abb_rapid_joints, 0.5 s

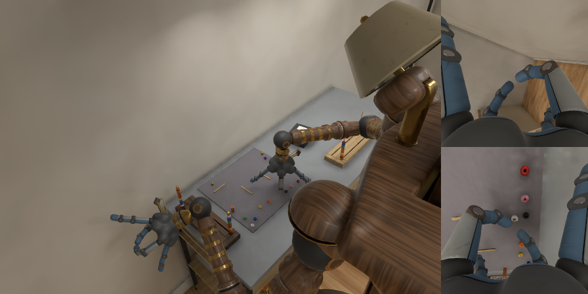R joints 61 62 -101 121 60 -96 -65, 537 -220 889, 0 0 -100, -59 81 0, 24, tips 0 -22 162, 144 0 160, 0 21 163, -143 0 160. L joints 68 22 -75 123 -43 -97 127, 646 509 1066, 43 83 -36, 79 -54 -28, 12, tips 0 16 163, 144 0 159, 0 -16 163, -143 0 160. Torso joints 392. Base. Camera -98 653 2023, 60 -49 -63, -69 -72 -10
T_ROB_R: MoveAbsJ [61.3,61.8,-100.9,121.4,60.3,-95.9,-65.0], vmax, fine, tool0;
T_ROB_R: g_MoveTo 23.5;
T_ROB_R: Set_thumb [0.0,-21.9,162.4];
T_ROB_R: Set_index [143.5,0.3,159.8];
T_ROB_R: Set_middle [0.0,21.3,162.8];
T_ROB_R: Set_ring [-143.2,0.0,160.1];
T_ROB_L: MoveAbsJ [68.2,21.6,-74.6,122.9,-43.2,-97.4,126.8], vmax, fine, tool0;
T_ROB_L: g_MoveTo 12.0;
T_ROB_L: Set_thumb [0.0,16.0,162.6];
T_ROB_L: Set_index [144.0,0.2,159.5];
T_ROB_L: Set_middle [0.2,-15.6,162.6];
T_ROB_L: Set_ring [-143.1,0.0,160.2];
Set_torso [392.2];
Set_base [0.0,0.0,0.0];

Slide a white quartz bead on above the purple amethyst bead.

T_ROB_R: MoveAbsJ [62.1,59.8,-104.4,118.7,56.9,-93.0,-66.1], vmax, fine, tool0;
T_ROB_R: g_MoveTo 23.7;
T_ROB_R: Set_thumb [0.0,-21.9,162.3];
T_ROB_R: Set_index [146.8,0.3,156.6];
T_ROB_R: Set_middle [0.0,21.4,162.7];
T_ROB_R: Set_ring [-147.0,0.0,156.3];
T_ROB_L: Set_thumb [0.0,16.1,162.6];
T_ROB_L: Set_index [146.3,0.2,157.3];
T_ROB_L: Set_middle [0.2,-15.3,162.0];
T_ROB_L: Set_ring [-146.9,0.0,156.5];
